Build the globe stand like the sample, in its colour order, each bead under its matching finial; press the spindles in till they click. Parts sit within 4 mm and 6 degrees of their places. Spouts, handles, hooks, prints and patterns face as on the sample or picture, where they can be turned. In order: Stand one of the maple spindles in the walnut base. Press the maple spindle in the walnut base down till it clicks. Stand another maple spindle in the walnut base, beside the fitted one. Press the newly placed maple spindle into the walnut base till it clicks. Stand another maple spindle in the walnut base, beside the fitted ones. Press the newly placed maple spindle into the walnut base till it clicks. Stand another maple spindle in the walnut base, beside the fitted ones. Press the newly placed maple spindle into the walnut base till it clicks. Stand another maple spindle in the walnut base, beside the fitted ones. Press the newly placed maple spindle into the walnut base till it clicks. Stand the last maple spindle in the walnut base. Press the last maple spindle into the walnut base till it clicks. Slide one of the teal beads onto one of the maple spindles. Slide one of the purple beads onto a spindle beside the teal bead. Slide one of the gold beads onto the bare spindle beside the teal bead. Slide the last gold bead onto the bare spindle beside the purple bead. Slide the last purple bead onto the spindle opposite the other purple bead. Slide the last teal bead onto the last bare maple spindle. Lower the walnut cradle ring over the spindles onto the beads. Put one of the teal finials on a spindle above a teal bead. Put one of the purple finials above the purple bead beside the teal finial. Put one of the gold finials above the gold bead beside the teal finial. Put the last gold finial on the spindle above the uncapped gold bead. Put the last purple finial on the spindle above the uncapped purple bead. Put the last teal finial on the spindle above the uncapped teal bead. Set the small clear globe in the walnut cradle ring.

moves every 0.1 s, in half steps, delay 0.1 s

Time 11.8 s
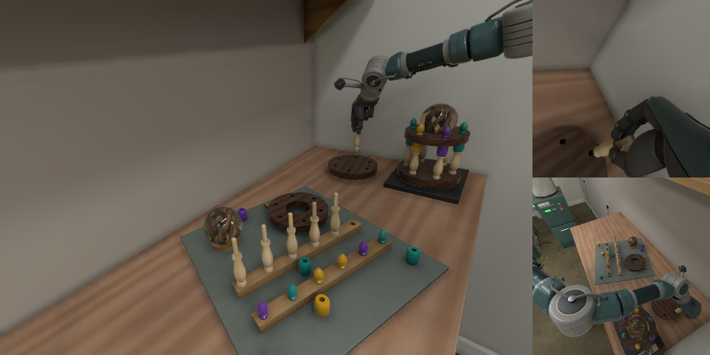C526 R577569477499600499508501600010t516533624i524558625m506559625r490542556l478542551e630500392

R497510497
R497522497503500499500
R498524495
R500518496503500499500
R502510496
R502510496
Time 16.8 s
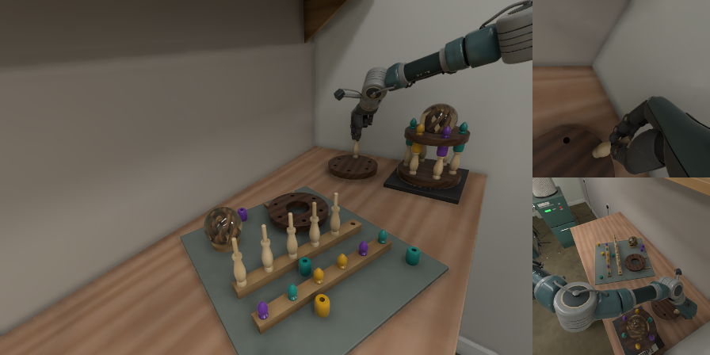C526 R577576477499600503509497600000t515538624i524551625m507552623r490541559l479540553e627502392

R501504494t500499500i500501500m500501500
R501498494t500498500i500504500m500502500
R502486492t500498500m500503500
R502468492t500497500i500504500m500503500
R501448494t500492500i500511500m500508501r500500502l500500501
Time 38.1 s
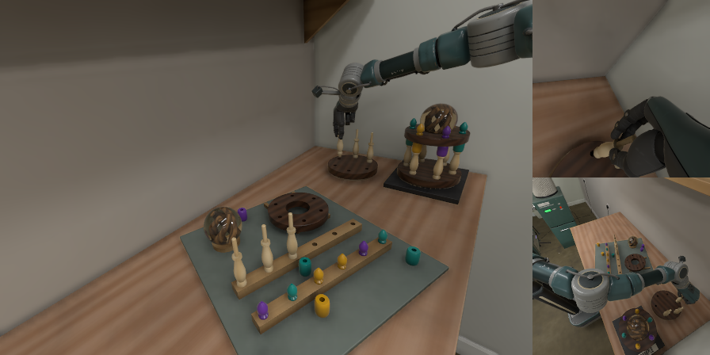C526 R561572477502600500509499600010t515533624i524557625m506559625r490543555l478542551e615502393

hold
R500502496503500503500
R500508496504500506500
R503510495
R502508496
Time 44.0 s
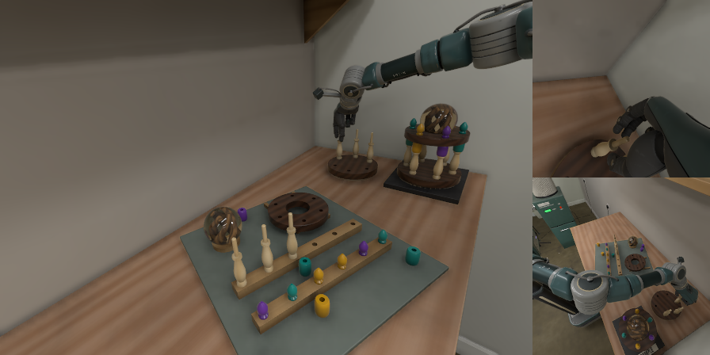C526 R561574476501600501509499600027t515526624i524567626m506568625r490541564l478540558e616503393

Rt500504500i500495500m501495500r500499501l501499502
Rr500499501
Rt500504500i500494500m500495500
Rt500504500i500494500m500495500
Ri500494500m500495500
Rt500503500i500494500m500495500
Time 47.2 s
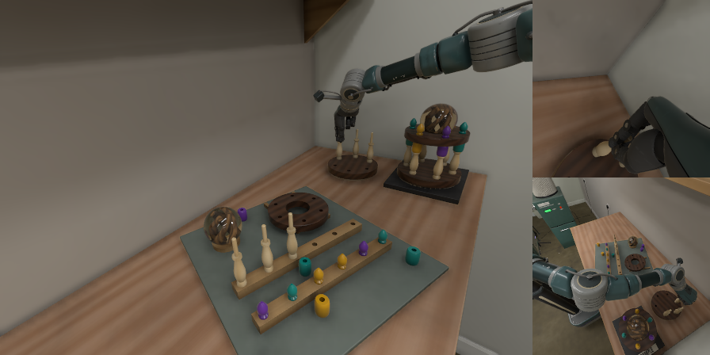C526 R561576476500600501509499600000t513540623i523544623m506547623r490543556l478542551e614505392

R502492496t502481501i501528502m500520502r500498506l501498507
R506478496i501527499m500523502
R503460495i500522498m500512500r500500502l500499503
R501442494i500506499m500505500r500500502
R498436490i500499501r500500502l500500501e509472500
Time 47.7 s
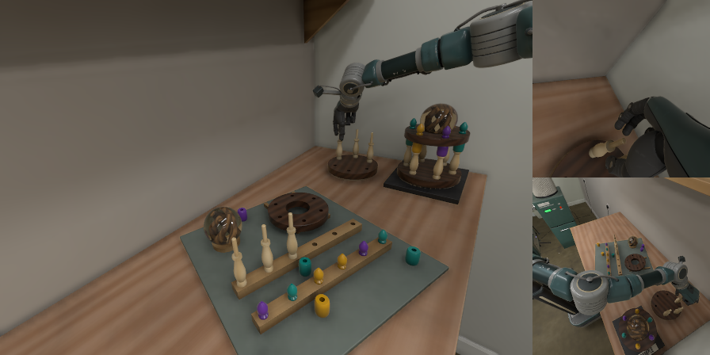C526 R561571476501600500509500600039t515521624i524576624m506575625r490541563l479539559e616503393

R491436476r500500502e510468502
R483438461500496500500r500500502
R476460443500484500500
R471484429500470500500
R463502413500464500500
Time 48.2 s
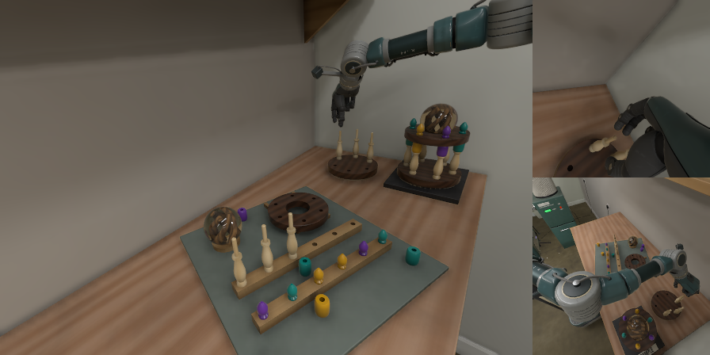C526 R557558468500600501502499600038t515520624i524574625m506574625r490541566l478539560e622495393

R456504400500462500500
R451504391499464502500
R449504391497464501500
R451504391498464499500
R451504391498462499500
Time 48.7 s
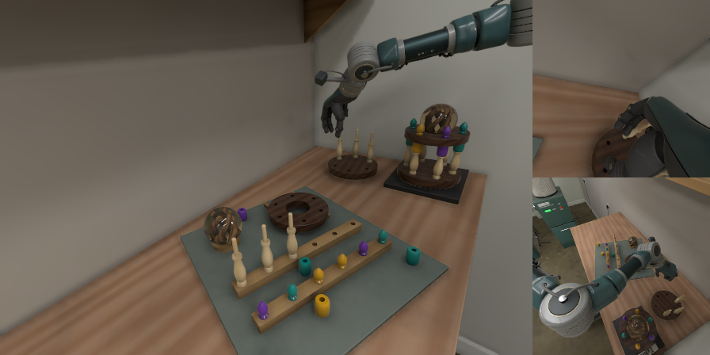C526 R546559443500600501470499596038t515520624i524574625m506574625r490541566l478539560e631495392

R453504392500464500500
R453506392499464502500
R451506391499464502500
R451506391498464499500
R450504393498464499500
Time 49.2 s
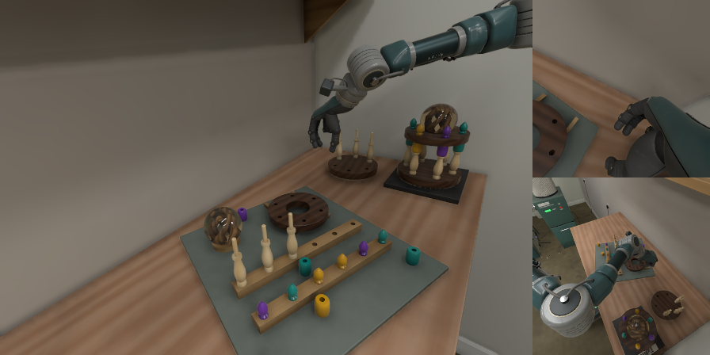C526 R534561417500600501442499581038t515520624i524574625m506574625r490541566l478539560e631496392

R451504391500464500500
R453504392499462502500
R453504392500462500500
R452504394498464499500
R451504391500464500500
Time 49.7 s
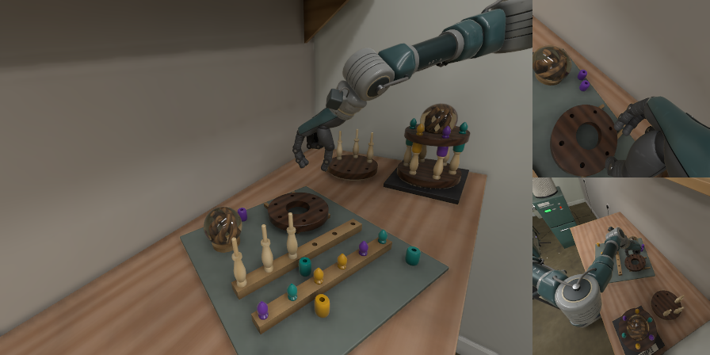C526 R522562390500600501419500559038t515520624i524574625m506574625r490541566l478539560e624497393

R451506391499464502500e440484501
R453506392499464502500e436484499
R454504395500464500500e435490497
R456504400498466499500e436504495
R463502419500472500500e446500493
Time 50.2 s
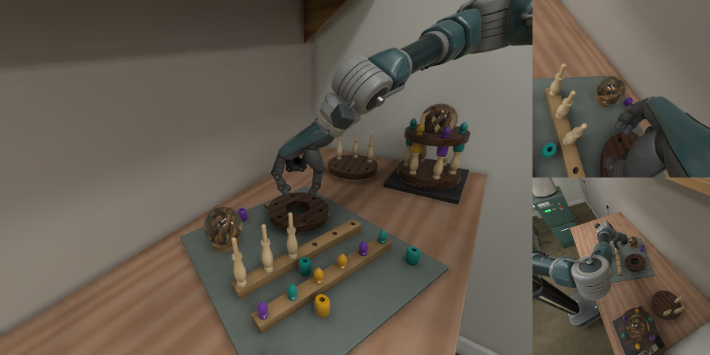C526 R511564364500600500405500531038t515520624i524574625m506574625r490541566l478539560e608496392

R473502439499480502500
R487500466
R496498485
R500498496500500500500
R501500498
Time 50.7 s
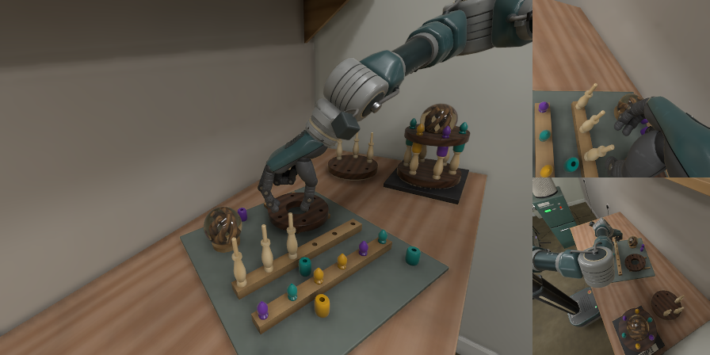C526 R506564354500600500402500520038t515520624i524574625m506574625r490541566l478539560e599496391

hold
R501510498t500504500i500495500m500496500
R501526498
R501542498t500504500i500495500m500496500
R501550498503500499500t500504500i500495500m500496500
R501548498t500504500i500495500m500496500
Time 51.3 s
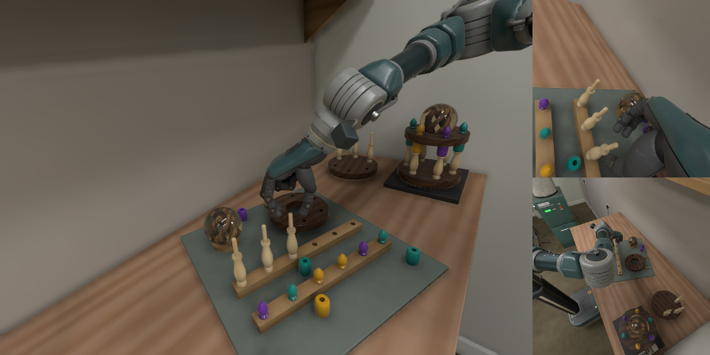C526 R506569354500600500402500520030t515524624i524569625m506570625r490541566l478539560e599499391

R501544498t500504500i500495500m500496500
R501532498t500504500i500495500m500496500
Rt500504500i500495500m500496500
Rt499504500i500495500m500496500
Rt499504500i500494500m500496500
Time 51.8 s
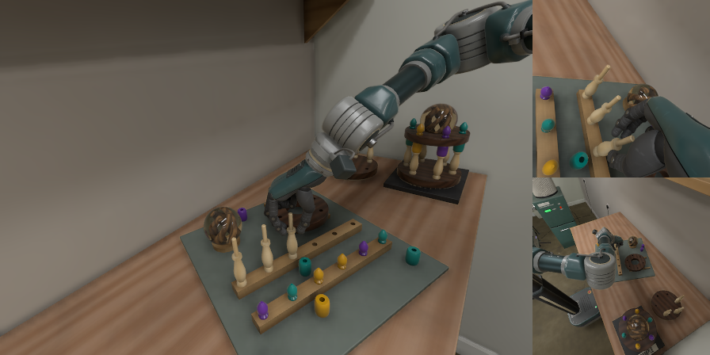C526 R506578354500600501402500520017t516530624i524561626m506564625r490541566l478539560e597504390

Rt500504500i500494500m500496500
Rt500499500i500500499m500496501
Rm500496500
Rt501506498i499495498m500499499
Rt501513497i498492499m500498498r500500498l501500498
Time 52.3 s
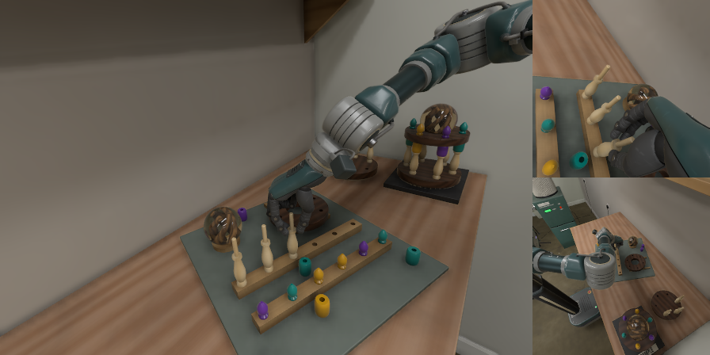C526 R506578354500600501402500520013t514530625i524558625m506558626r490541566l478539560e597504390

Rt501512497i499493499m500499498r500500497
Rt502511497i498493498m500497498l501500497
R501500498t502511497m500496498r500500497
R501502498i498492497r500500497l501500497
Rt502511497r500500497
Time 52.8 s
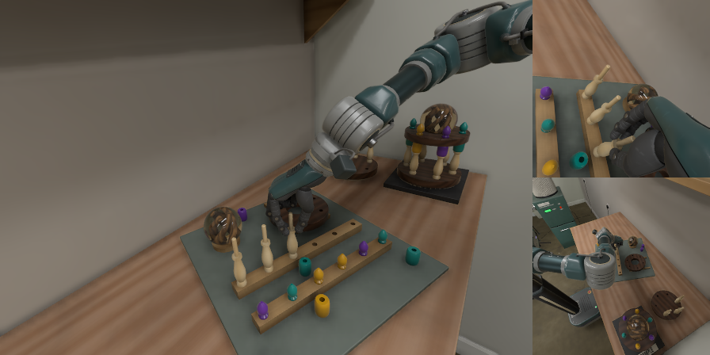C526 R506578354500600501402500520010t514533624i524556626m506559625r490541563l479539557e597504390

Rt502512497r500500497l500500498
Rr500500497l500500498
Rl500500498
R501498498t503515496i498491497m500495498r500501498l500501498
R501488498t503515495m500494498
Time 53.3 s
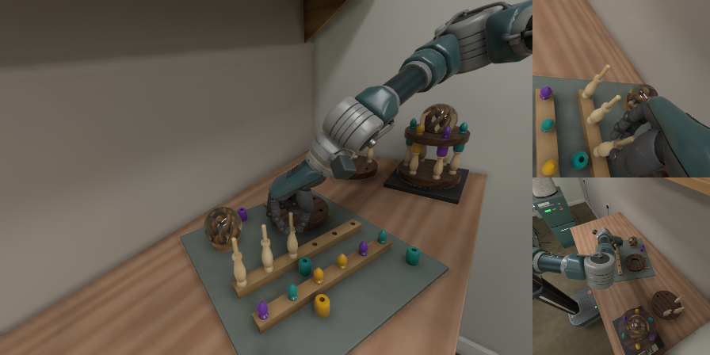C526 R506578354500600501402500520010t514533624i524556626m506559625r490540558l479539553e598504390

R501474498
R501460498r499501499l500501499
R504456500
R513454515500504500500
R527460532500512500500t503514496i497490496r500501499l500501500
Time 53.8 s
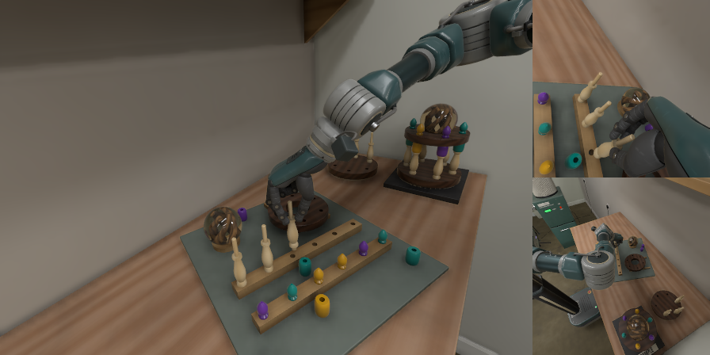C526 R506571355500600501402500520009t514534624i525556626m506559625r490542557l478541551e599500391

R542474552500524500500
R555490567500534500500e565494508
R562498579500540500500e570492506
R568502586501540498500e573494503
R569502589501540498500
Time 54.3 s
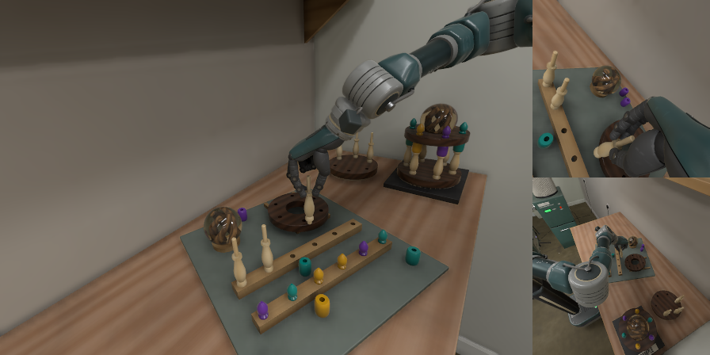C526 R518566371500600501410500544009t514533624i524556626m506559625r490542556l478542551e613497393

R571502590501540498500
R569500589500540500500
R572502588500540500500
R572502588503540499500
R571502590503542499500
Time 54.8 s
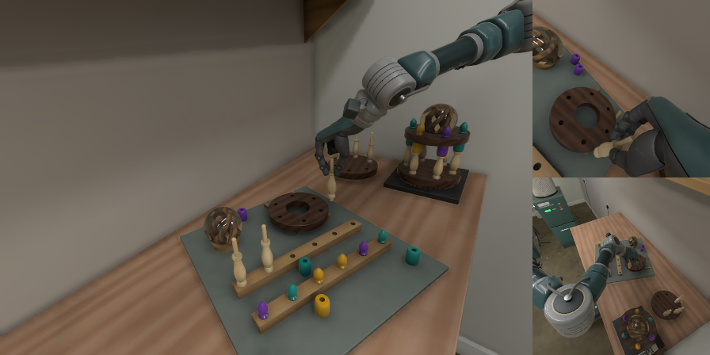C526 R536567395500600500430500572009t514533624i524556626m506559625r490542556l478542551e631497392

R569500589501542498500
R569500589500540500500
R569500589501540498500e537494491
R571502590501540498500e531494490
R569500589503540499500e523494493
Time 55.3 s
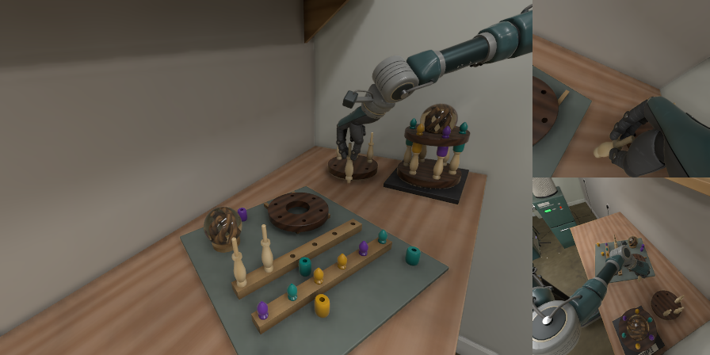C526 R553568418501600500460500592009t514533624i524556626m506559625r490542556l478542551e643498389

R572502588502540501500
R572500588502540501500
R570500587501540498500
R564500580501540498500
R552502568501538498500
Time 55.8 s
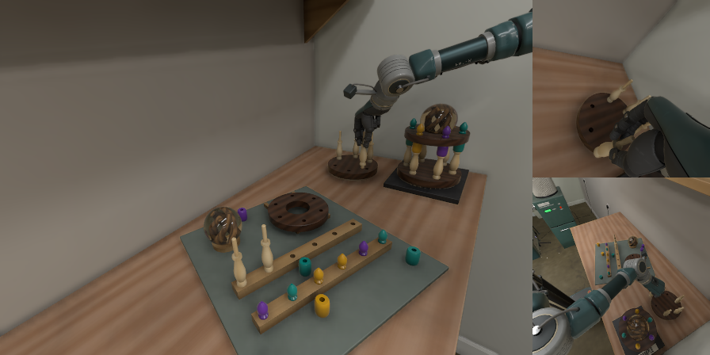C526 R571568441501600500494500600009t514533624i524556626m506559625r490542556l478542551e648497388

R537514548502524501500
R524524529502510501500
R513520510
hold
hold
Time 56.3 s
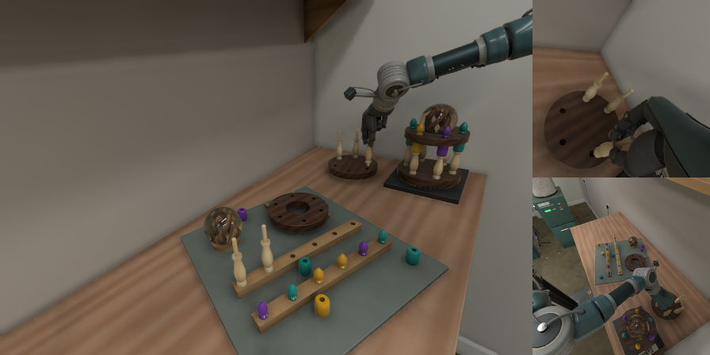C526 R578572451501600500508500600009t514533624i524556626m506559625r490542556l478542551e646498388

hold
hold
R501498498
hold
R500504496501500503500
R500510496500500504500
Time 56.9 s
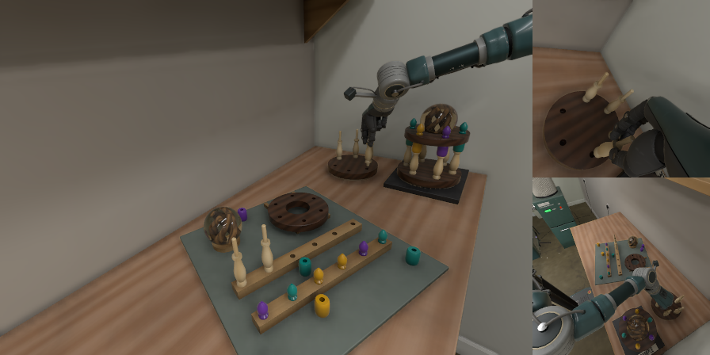C526 R578572451501600500508500600009t514533624i524556626m506559625r490542556l478542551e646498388

R500512496i497489496m499495498r500501500
R502510496
R500508496
R502508496
R499510497
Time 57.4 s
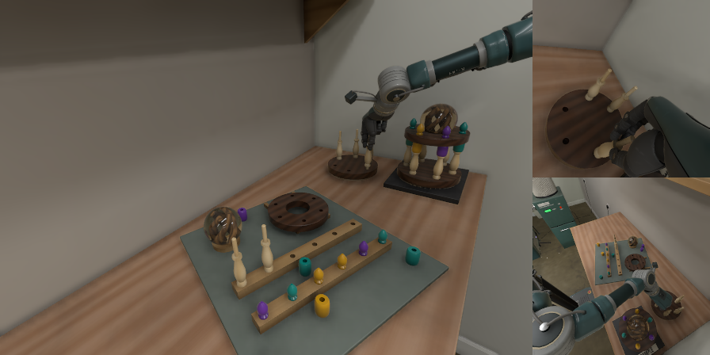C526 R578575451499600500508500600009t514533624i524556626m505559625r490543556l478542551e646499388

R501512498
R499508497
hold
R500500496
hold
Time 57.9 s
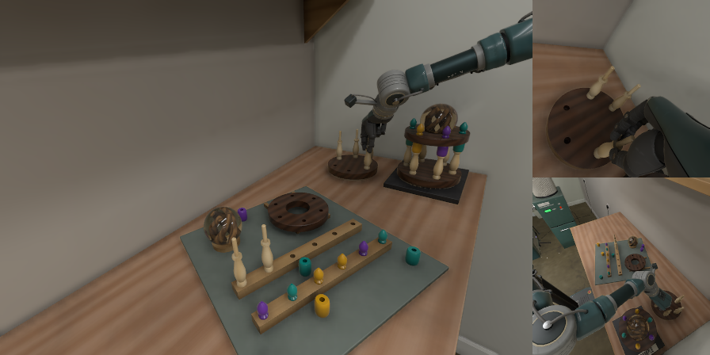C526 R578577451499600500508500600009t514533624i524556626m505559625r490543556l478542551e645500388

hold
R502502496t502507498i499494498m500498499
Rt500501500i500500501m500499500
R502502496t500499500i500501500m500501500
Rt500499500i499502500m500502500
R502490496t500498500i499502499m500503500
R501476494501500498500t500498500i500503500m500503500
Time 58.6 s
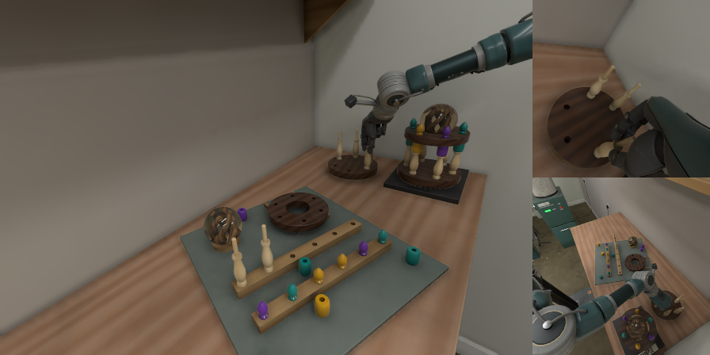C526 R578578451499600500508500600013t514531625i524557626m505560625r490543556l478542551e645500388

R502476492501500498500t500496500i500504500m500504500
Rt501499500i500506500m500502500r500498503l501498502
Ri500504499r500499503l500499503
Rt501502499m501500500r500498507l501498505
Rr500499505l500499504
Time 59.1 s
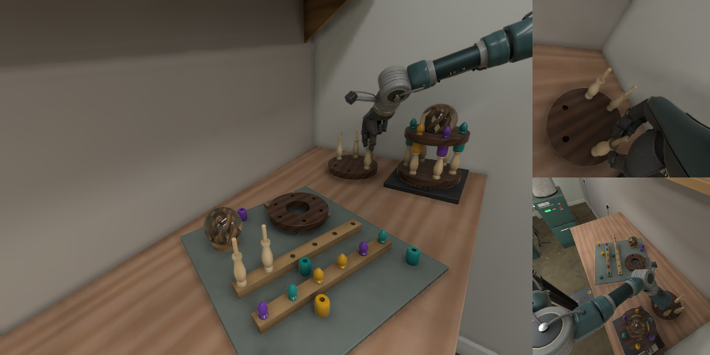C526 R578575450500600500508500600021t515528625i523563626m505564625r490542558l478541553e646499388

Rt500501500r500500504
Rt500501500i500499500m500499500r500499504l500499503
Rt500504500i500496500m500495500
R501500498t500505500l501500502
R501502498i500495500m500495500
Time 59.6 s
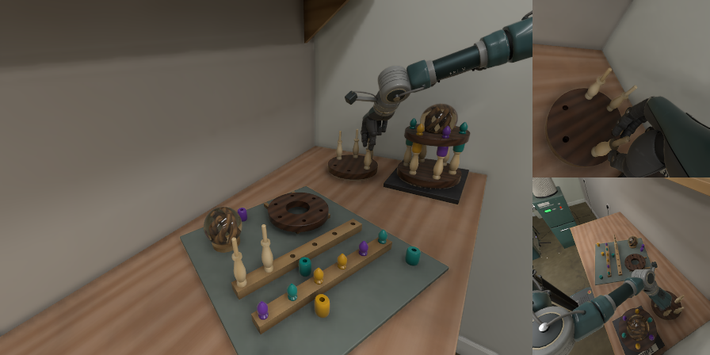C526 R578575450500600500508500600017t515531624i524563625m506562625r490540566l478539559e646499388

R499504497t500504500i500495500m500495500
Rt500504500i500495500m500495500
R500502496t500504500i500495500m500495500
R502508496t500501500i500495500m500499500
R501518498t500501500i500497500m500499500
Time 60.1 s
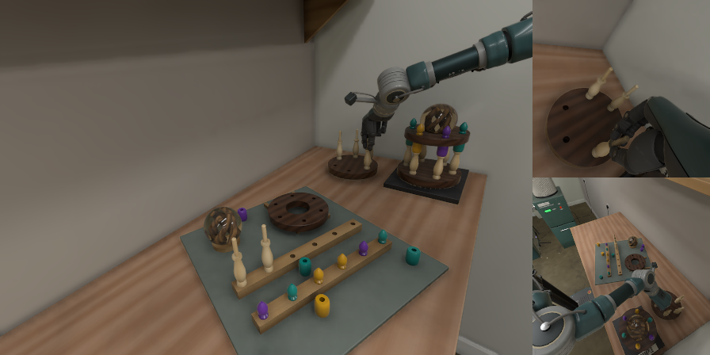C526 R578576450500600500508500600004t515536625i524556626m506555626r490540566l479539559e646499388

R501526498t500507498i499498499m500497498r500501499l500500499
R501532498t501514495i499497498m500494497r500500497l500500497
R497534497t502516494i499495497m499493496
R497538497r500500497l501500497
R497540497r500500497l501501498
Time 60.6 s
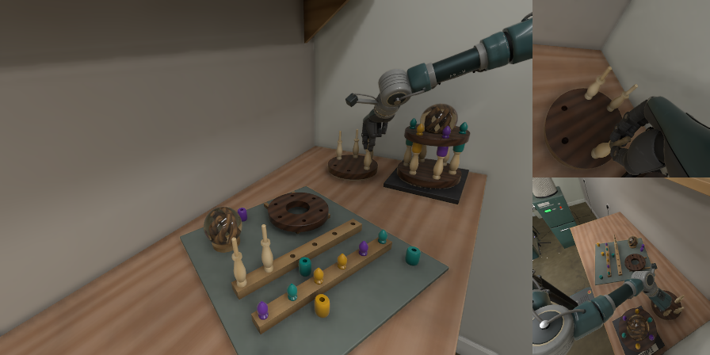C526 R578576451499600502509498600003t514537624i524553625m506555625r490540564l479539557e645500388

Rt503514496r500500497l501501498
Rr500500497l500500498
hold
Rr500500497l500500498
R500532496t503512496i499497499m500494497
R501518494t503503499i500505501m501502499r500500501l500500501
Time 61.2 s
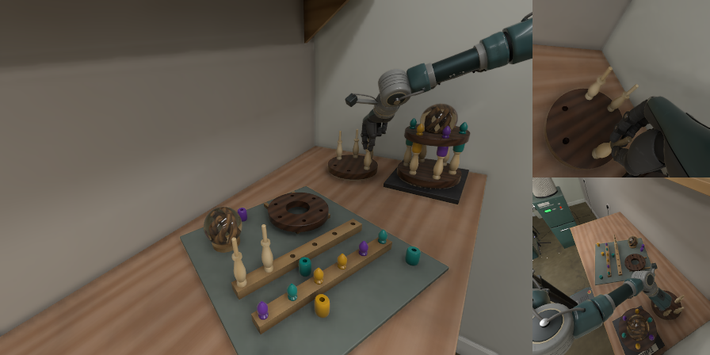C526 R578576451499600501509499600001t513537624i524552624m505555625r491540559l479540553e645500388

R501506494t502489500i500515501m501513500r500500504l500499504
R499498493t502483501i501518501m501517500
R499488493t503481501i501520501m500515500
R499466493i500510500m500507500r500500502l500500502
R502448492t500496500i499503500
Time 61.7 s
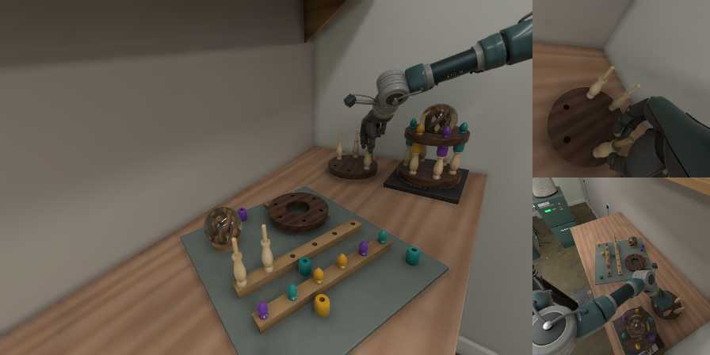C526 R577576451500600500508500600032t515523624i524570625m506571625r491540562l479539556e646500388

R503440495t499500500r500500502l500500502
R495446491500498500500r499500502
R480460476500490500500l500500502
R462472454500482500500e502490501
R444484430500472500500r500501501e499492502
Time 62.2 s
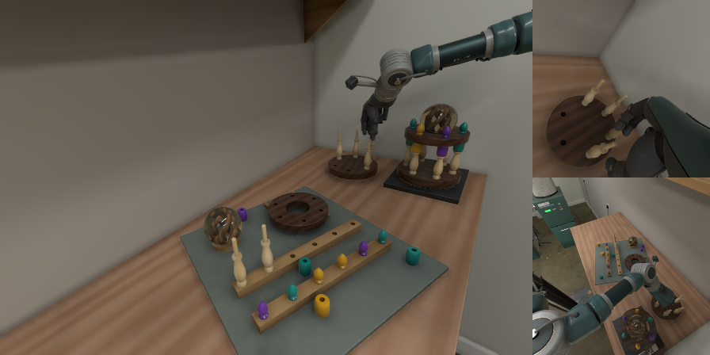C526 R577564448500600500506500600039t515520624i523573625m506573625r490540565l478539559e649497387

R432492414500466500500e491496505
R426498407498462499500e486500507
R424498408500462500500e479500508
R424498408500462500500e473500510
R426500407500462500500e471498511
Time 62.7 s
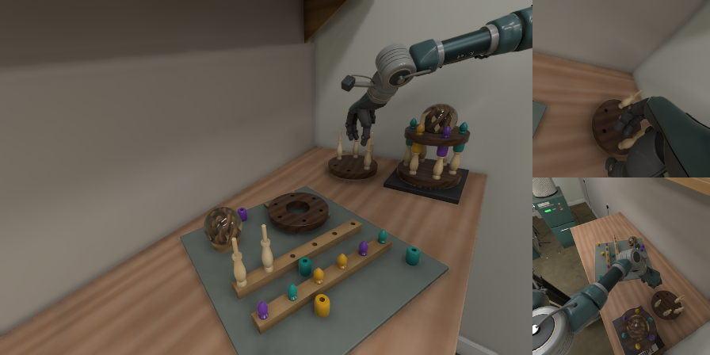C526 R560562429500600500477500597039t515520624i523573625m506573625r490540566l478539560e646496388

R428498407498462499500
R427498409498462499500
R425498408499462502500
R424498408499462502500
R425496408499462502500
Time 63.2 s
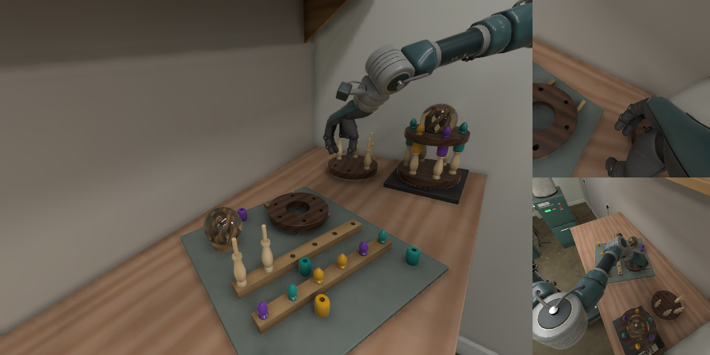C526 R542562406501600500447500585039t515520624i523573625m506573625r490540566l478539560e636496391

R425496408500462500500e440496512
R428498407500462500500e437494508
R426496407500462500500e431496506
R425496408499462502500e429500500
R425498408499462502500e426500499
